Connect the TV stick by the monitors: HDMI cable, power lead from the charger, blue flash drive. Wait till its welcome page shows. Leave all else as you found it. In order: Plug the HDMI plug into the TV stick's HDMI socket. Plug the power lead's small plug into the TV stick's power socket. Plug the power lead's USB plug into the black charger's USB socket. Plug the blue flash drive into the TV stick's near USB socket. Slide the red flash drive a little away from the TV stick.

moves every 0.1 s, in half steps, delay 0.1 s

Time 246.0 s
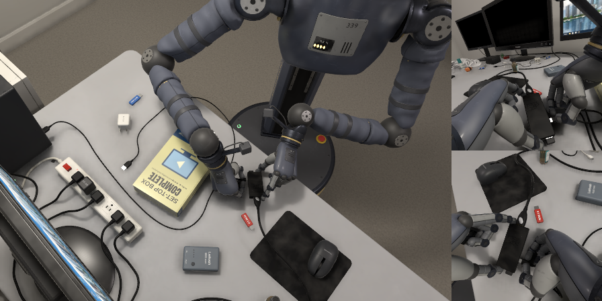C561 R531753362552576538505542409000t516534608i519554608m507544565r490542558l478541552e467713437 L544747357451581468493532594063t513508623i514406626m507455563r490457556l478458551e644735397

Rt502510495i502492496l500500499
R502500499497500499500m500500499
Re505506504 Lt505467502
hold
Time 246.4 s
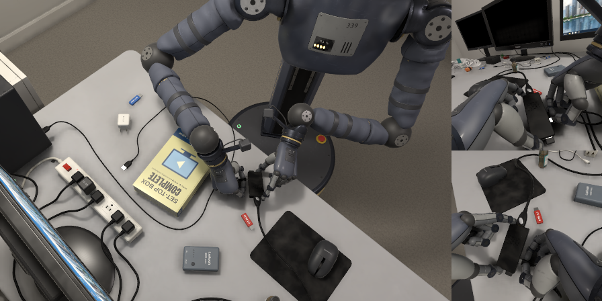C561 R532753362552577536505539408000t516535608i521553608m507545563r490543556l478541551e467713438 L544747357451581468493532594063t513508623i514406626m507455563r490457556l478458551e645735397

hold
hold
R492500503491504501500
R483500503482508502500
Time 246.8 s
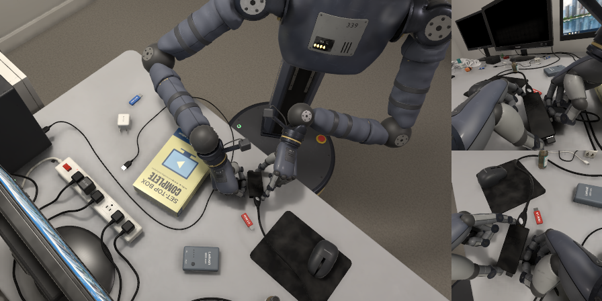C561 R531753362552578535505538408000t516536607i521553608m507545563r490543556l478541551e467713440 L544747357451581468493532594063t514508623i514406626m507455563r490457556l478458551e644735397

R484502505474512504500
R489502505468516506500t502506497i499495497
R493502504465518505500t502504498i499497498
R496502505466516502500m500500502r500499501l501500501
